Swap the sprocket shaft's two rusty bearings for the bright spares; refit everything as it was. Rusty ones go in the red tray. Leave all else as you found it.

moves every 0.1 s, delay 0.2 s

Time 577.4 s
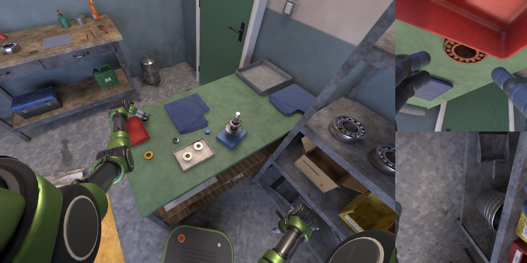C554 R608729278532591528569458558126t500425646i512574647m488574647e538653218 L412694425544582537424511564065t500542645i512460646m488460646e427630312

L500511498
hold
hold
hold
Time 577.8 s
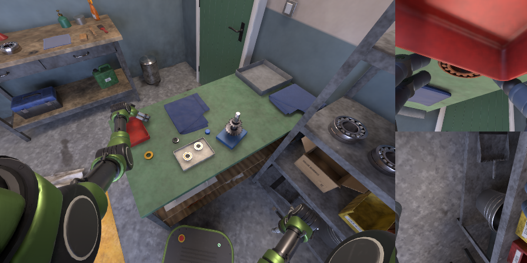C554 R608729278532591528569458558126t500425646i512574647m488574647e538653218 L412698425544582537424511564065t500542645i512460646m488460646e427629312

hold
L501492499
L501484499
L501479499
L501479499
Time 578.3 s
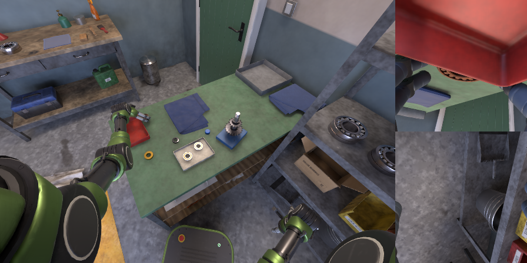C554 R608729278532591528569458558126t500425646i512574647m488574647e538653217 L412698425544582537424511564065t500542645i512460646m488460646e427630312

L501485499
hold
L500496499
L500498499
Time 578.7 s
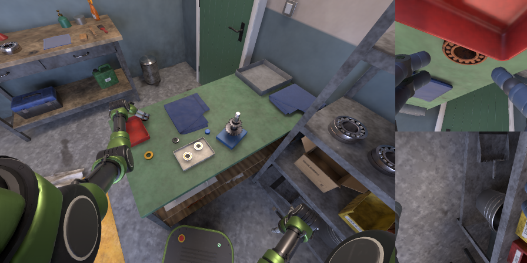C554 R608729278532591528569458558126t500425646i512574647m488574647e538653218 L412692425543582537424511564065t500542645i512460646m488460646e427631311

hold
hold
L500504499501499500500
L500510498
L500515498
